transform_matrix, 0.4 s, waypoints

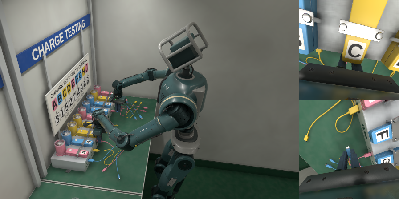R 458 -223 104, 0 0 -100, 99 -16 0, 11. L 510 52 45, 2 0 -100, 1 -100 0, 15. Base. Camera 111 1105 1068, 8 -84 -53, -99 -13 6
right matrix: 0.156 0.988 -0.001 0.458 0.988 -0.156 0.004 -0.223 0.003 -0.002 -1.000 0.104; gripper: 0.011
left matrix: 1.000 0.013 0.019 0.510 0.013 -1.000 0.000 0.052 0.019 0.000 -1.000 0.045; gripper: 0.015
base: 0.000 0.000 0.000

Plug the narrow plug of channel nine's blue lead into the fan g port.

right matrix: 0.789 0.614 0.009 0.475 0.614 -0.789 0.009 -0.261 0.013 -0.002 -1.000 0.107; gripper: 0.000
left matrix: 1.000 0.009 0.024 0.513 0.009 -1.000 -0.007 0.051 0.024 0.008 -1.000 0.042; gripper: 0.000
